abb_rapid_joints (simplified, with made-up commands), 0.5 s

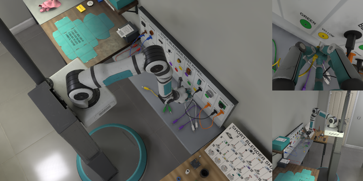R joints 30 71 106 -22 -43 110, 594 -232 145, 71 -11 -70, -36 -91 -22, 6, tips 0 -11 142, 6 -3 139, 6 7 141, -3 13 142, -11 -9 143. Torso joints 956. Base. Camera -69 -649 1692, 25 38 -89, 75 -66 -7
MoveAbsJ [29.8,70.7,105.9,-22.0,-42.6,109.6], v10, fine, tool0;
g_MoveTo 6.4;
Set_thumb [0.0,-10.6,141.7];
Set_index [5.7,-2.5,139.0];
Set_middle [6.3,7.4,140.8];
Set_ring [-2.7,13.0,142.5];
Set_little [-11.0,-8.6,142.9];
Set_torso [956.2];
Set_base [0.0,0.0,0.0];

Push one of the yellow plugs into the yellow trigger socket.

MoveAbsJ [29.4,71.6,104.9,-21.2,-44.0,109.8], v10, fine, tool0;
g_MoveTo 5.4;
Set_thumb [0.0,3.9,132.1];
Set_index [-12.2,4.3,124.0];
Set_middle [-8.7,-11.6,122.8];
Set_ring [8.3,-12.0,122.4];
Set_little [14.0,6.4,121.9];
